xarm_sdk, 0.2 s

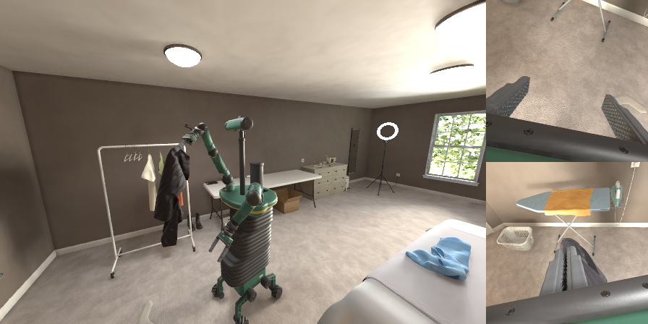R 577 -34 825, 82 9 -57, 12 -99 0, 4. L 455 215 114, 71 0 -71, 0 -100 0, 109. Base. Camera 911 1105 916, -62 -77 -17, -78 63 -2
right.set_servo_cartesian([577.1, -33.6, 824.7, 179.9, -55.4, 6.8])
right.set_gripper_position(34)
left.set_servo_cartesian([455.3, 215.0, 114.1, -179.9, -44.9, -0.1])
left.set_gripper_position(838)
base.move(0.0, 0.0, 0.0)

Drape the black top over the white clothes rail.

right.set_servo_cartesian([573.0, -33.5, 826.8, 179.6, -55.7, 6.9])
right.set_gripper_position(31)
left.set_servo_cartesian([453.3, 215.0, 115.3, -180.1, -45.1, 0.0])
base.move(33.9, -23.8, -3.2)
